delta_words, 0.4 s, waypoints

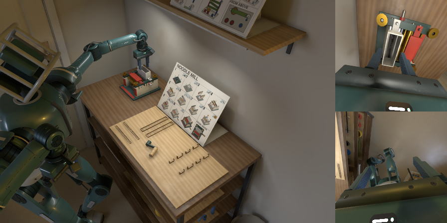R -332 740 510, -1 100 0, -39 0 -92, 110. L -157 892 1477, 1 100 0, -81 1 -59, 46. Base. Camera 1854, 0 65 76, 100 0 0

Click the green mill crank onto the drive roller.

R right 1 L right 1 up 4 near 5 cw 1 B500500500
